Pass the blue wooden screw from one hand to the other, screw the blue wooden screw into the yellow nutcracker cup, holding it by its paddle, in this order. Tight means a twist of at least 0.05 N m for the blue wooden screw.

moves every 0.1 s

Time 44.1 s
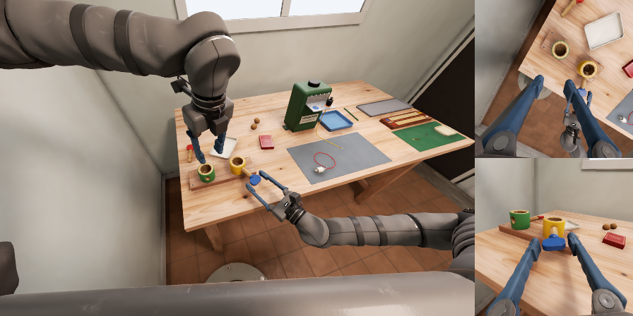C549 R518630335434504575569465563056e636592276 L482585326487599511576503565042e408513310

R500500500551496442500
R500500500551496442500
R500500500548497445460
R499500500538498458460
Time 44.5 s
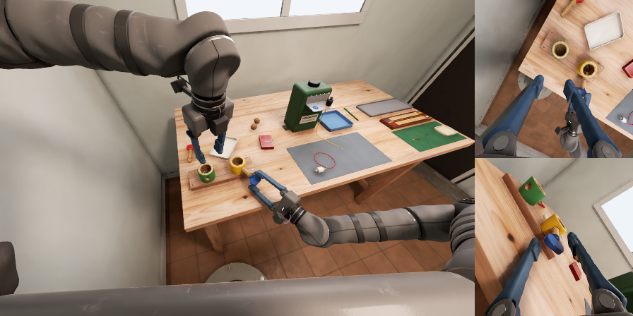C549 R518630335434504575522406525056e635589280 L482585326487599511576503565042e408513310

R499500500522499475460
R500500500496500504460e500499501
R500500500473501530484e502502495
R500501500457502548500e503506490
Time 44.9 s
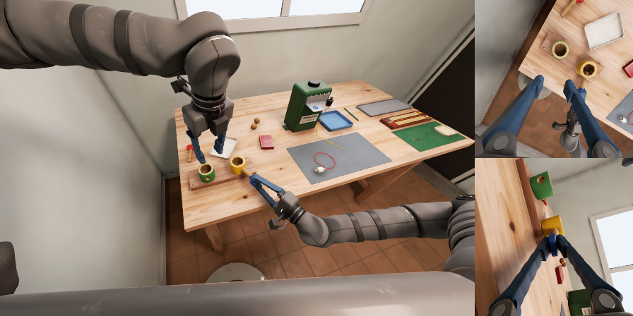C549 R518630335434504575513402517011e635588281 L482585326487599511576503565042e408513310

R500501500450503555500e503509486
R500501500448504557497e503510485
R500501500448504557500e503510486
R500501500448504558500e502510486
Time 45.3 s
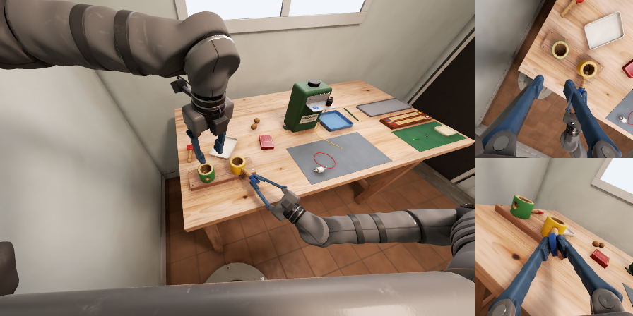C549 R517630335433504574563451560011e636591277 L482585326487599511576503565042e408513310

R500501500448504557500e502509486
R500501500448504557500e502509486
R500501500448504557500e501509486
R500501500449504558500e501510486
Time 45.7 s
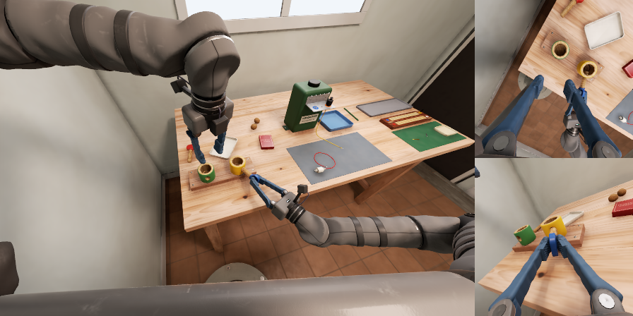C549 R517630335433505574571535561011e636594273 L482585326487599511576503565042e408513310

R500501500449504558500e500510486
R500501500449504557500e500510486
R500501500451504555540e500509486
R500501500461503543540
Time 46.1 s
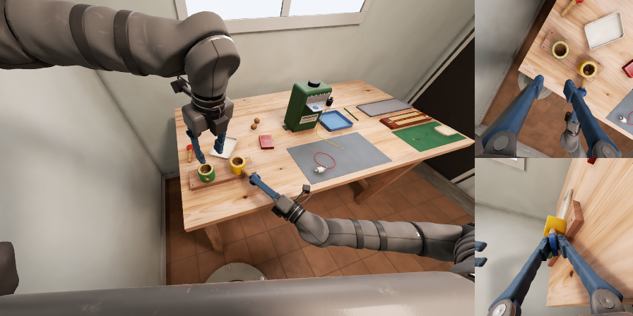C549 R517630335433504574528594519011e637597268 L482585326487599511576503565042e408513310

R501501500477502525540
R501501500503500496540
R501500500527499470538
R500499500543497453500
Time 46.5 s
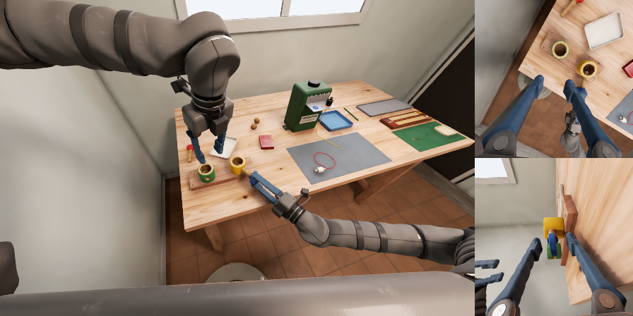C549 R518630335434505575519598511051e637597267 L482585326487599511576503565042e408513310

R500500500549497445500e499491514
R500500500551497443500e499490516
R500500500551497443500
R499500500551496443500
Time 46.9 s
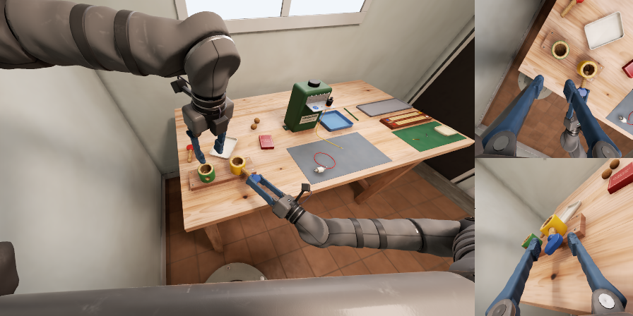C549 R517630335434504575567549556056e636595272 L482585326487599511576503565042e408513310

R500500500551496443500
R500500500551496442500e498490514
R500500500551497442500e498490515
R500500500551497443500e497490516
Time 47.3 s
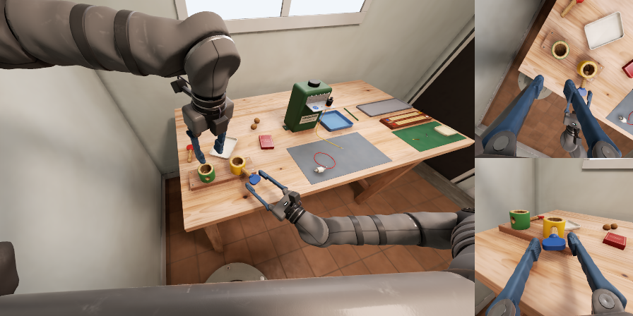C549 R517630335434504575569464563056e636592276 L482585326487599511576503565042e408513310

R500500500551497443500
R500500501551496443500
R499500500549496445460
R499500500538497457460
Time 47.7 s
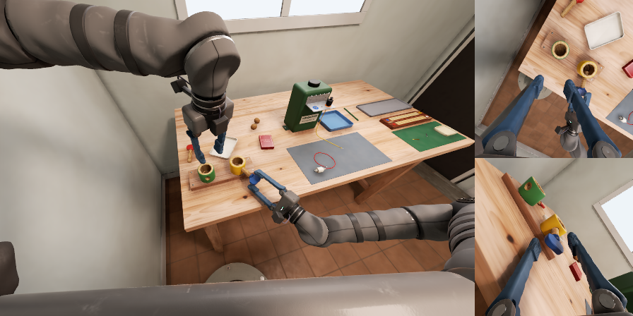C549 R517630335434504575522406525056e635589281 L482585326487599511576503565042e408513310

R500500500525498472460
R500500500512500486500
R500500500505500494500
R500500500501500498463
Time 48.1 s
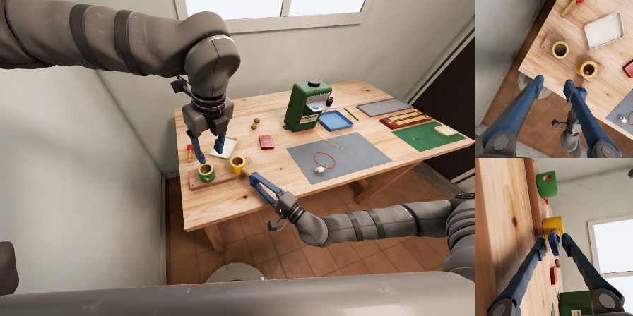C549 R517630335434504575497400503018e634588283 L482585326487599511576503565042e408513310

hold
hold
hold
hold
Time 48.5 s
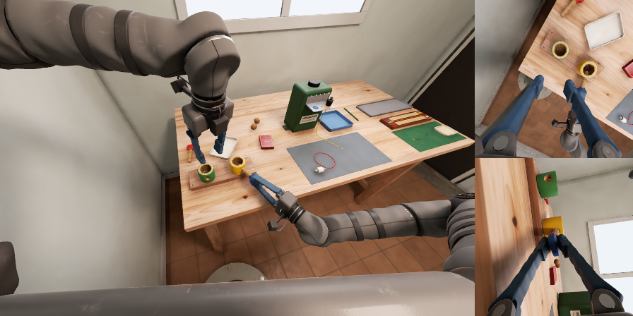C549 R517630335433505574497400503016e635588283 L482585326487599511576503565042e408513310

hold
hold
hold
R500501500484501518500e500502498
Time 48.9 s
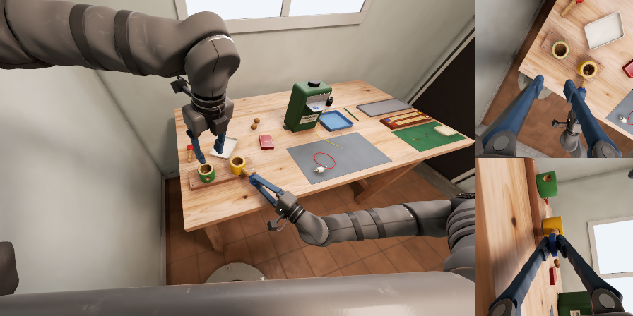C549 R517630335433505574497400504011e635588283 L482585326487599511576503565042e408513310

R500501500468502536500e502505493
R500501500454503551500e503508489
R500501500450504556500e503510486
R500501500448504557500e502511486
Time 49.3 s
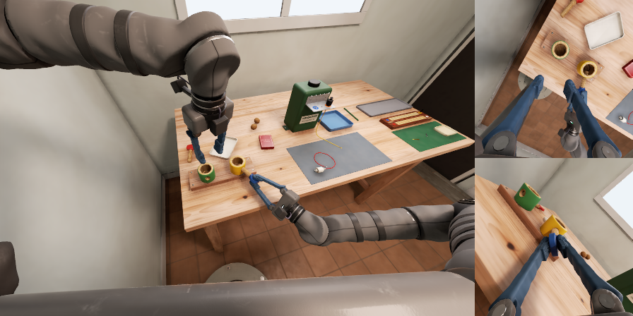C549 R517630335433504574547425547011e635589280 L482585326487599511576503565042e408513310

R500501500448504557500e502511486
R500501500448504557500e502510486
R500501500448504557500e502510486
R500501500448504557500e501510486
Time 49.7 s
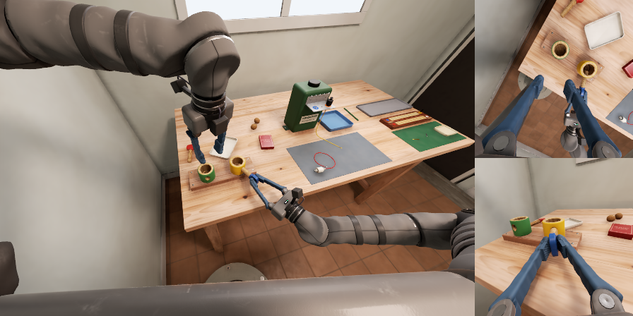C549 R517630336433504574574503567011e636593275 L482585326487599511576503565042e408513310

R500501500448504557500e501510486
R500501500448504557500e501510486
R500501500448504557500e501510486
R500501500449504557500e500510486
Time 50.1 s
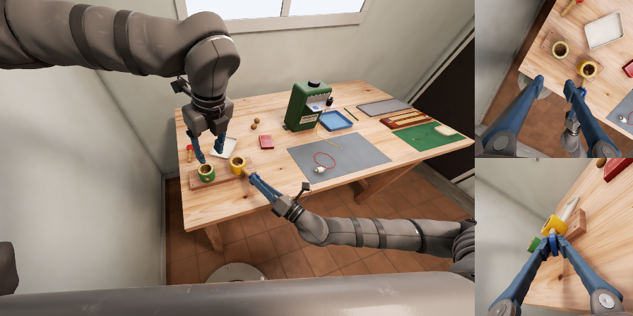C549 R517630336433505574548579538011e636596271 L482585326487599511576503565042e408513310

R500501500451504555540e500510486
R500501500462503543540e499508489
R500501500477502526540
R500501500503500496540
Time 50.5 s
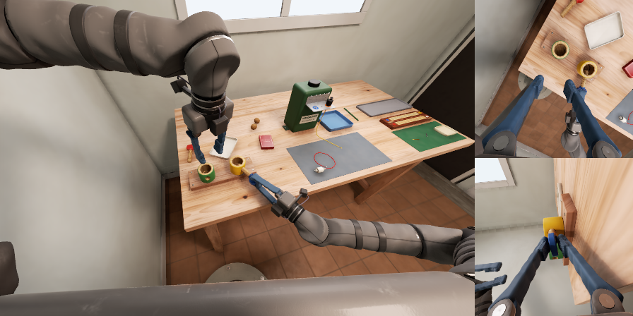C549 R517630336433505574507600501027e636598267 L482585326487599511576503565042e408513310

R500500500527499471540
R500499500543498452500
R500500500549497445500e499491514
R500500500551497443500e499489516
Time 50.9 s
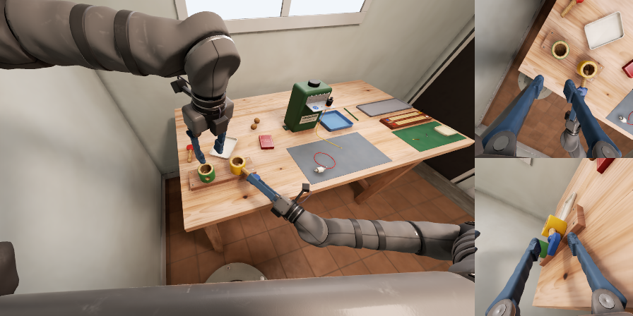C549 R517630336434505575552574542056e636597270 L482585326487599511576503565042e408513310

R500500500551496443500
R500500500551496443500
R500500500551497443500
R500500500551497443500e498491515
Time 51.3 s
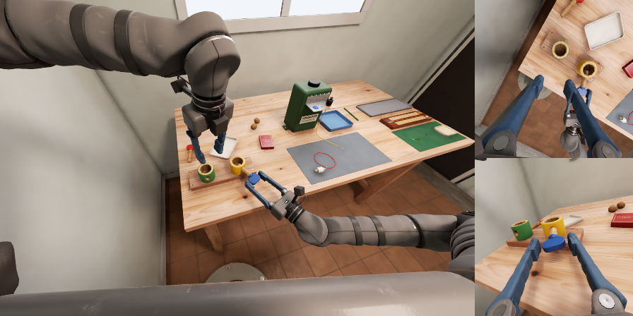C549 R517630336434504575575497566056e636594274 L482585326487599511576503565042e408513310

R500500500551497443500
R500500501551496442500
R500500500551496442500
R500500500551496442500e497489516
